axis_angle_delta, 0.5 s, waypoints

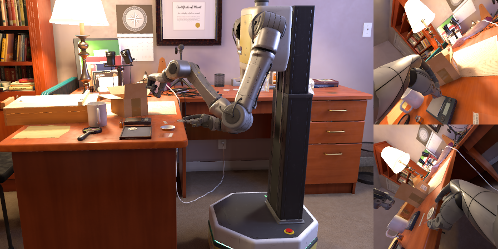R 394 -10 769, 99 10 0, 10 -99 -6, 36, tips 13 15 134, 16 85 136, 7 48 68, -11 46 60. L 552 -13 893, 29 -32 -90, -61 67 -43, 0, tips 19 -44 123, 20 -56 124, 7 -47 75, -11 -44 67. Camera 516 1695 1186, -7 -97 -25, -100 7 0

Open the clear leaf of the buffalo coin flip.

right position: 0.0 0.0 0.0; gripper: 4.1; thumb: -0.1 -0.3 0.0; index: -0.1 0.5 0.0; middle: 0.0 0.0 0.1; ring: 0.0 -0.1 0.1
left position: 0.0 0.0 0.0; thumb: 0.1 -0.3 -0.1; index: 0.1 0.4 -0.2; middle: 0.0 0.0 -0.1; ring: 0.0 -0.1 -0.1
